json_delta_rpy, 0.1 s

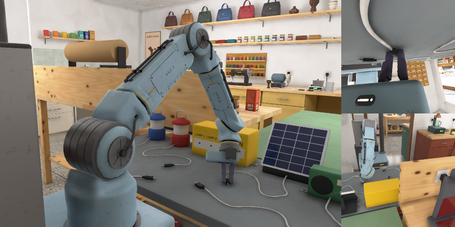R 486 -88 15, -45 -28 -85, 55 -84 -2, 11. Base. Camera -252 -448 379, 76 63 -18, 64 -77 2

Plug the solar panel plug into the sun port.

{"arm": {"position": {"x": 0.6, "y": -0.5, "z": 5.7}, "rotation": {"roll": 0.0, "pitch": 0.0, "yaw": 1.5}, "grip": 0.00}}
